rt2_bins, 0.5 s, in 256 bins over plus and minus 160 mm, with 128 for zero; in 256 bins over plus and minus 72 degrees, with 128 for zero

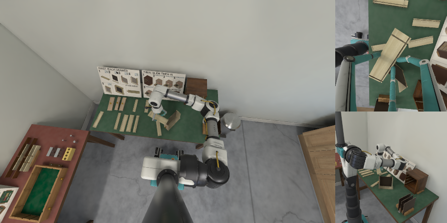R 405 126 205, -1 0 -100, 92 -40 -1, 46, tips 0 -42 199, 15 17 197, -17 17 197. Base. Camera 37 4 1180, 39 5 -92, 12 -99 0

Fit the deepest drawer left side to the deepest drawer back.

0 140 72 120 129 130 206 210 128 128 128 128 127 128 127 127 128 128 128 128
